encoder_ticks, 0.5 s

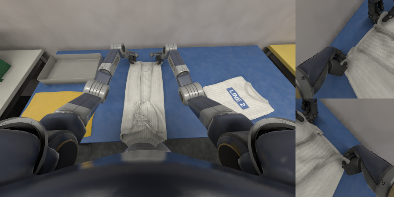R joints -4 59 -16 31 14 -52 -1, 731 -87 17, 1 0 -100, 97 22 1, 3, tips 18 47 117, 21 64 123, 4 66 123, -13 67 122, -27 69 109. L joints 3 61 -26 29 30 -50 -13, 736 124 16, 1 0 -100, -95 33 -1, 0, tips 18 -49 116, 21 -64 123, 4 -63 122, -13 -68 122, -27 -69 110. Torso joints 559. Base. Head 0 62. Camera 99 0 601, 47 0 -88, 0 -100 0
2000,2719,1870,2404,2207,1461,2038,3,18,47,117,21,64,123,4,66,123,-13,67,122,-27,69,109,2081,2743,1753,2375,2392,1475,1904,0,18,-49,116,21,-64,123,4,-63,122,-13,-68,122,-27,-69,110,559,0,0,2048,2049,2753

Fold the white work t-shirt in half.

2005,2700,1869,2429,2204,1450,2040,0,20,68,107,20,42,117,5,53,121,-13,60,122,-27,62,109,2089,2726,1750,2398,2386,1466,1909,0,20,-68,107,20,-42,116,4,-52,120,-13,-59,122,-27,-61,110,559,0,0,2048,2049,2752
